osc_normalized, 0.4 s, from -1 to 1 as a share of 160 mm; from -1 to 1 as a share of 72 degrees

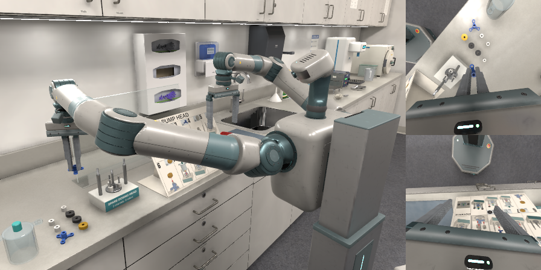R 434 80 235, 0 0 -100, 0 100 0, 128. L 512 676 173, 1 1 -100, 41 91 2, 14. Base. Camera -479 891 615, 75 -57 -34, -61 -79 0

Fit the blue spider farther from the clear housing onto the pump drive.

[0.000, 0.000, 0.000, 0.000, 0.000, 0.000, -1.00, -0.051, -0.500, 0.116, -0.002, 0.003, -0.307, 0.88, 0.000, 0.000, 0.000]
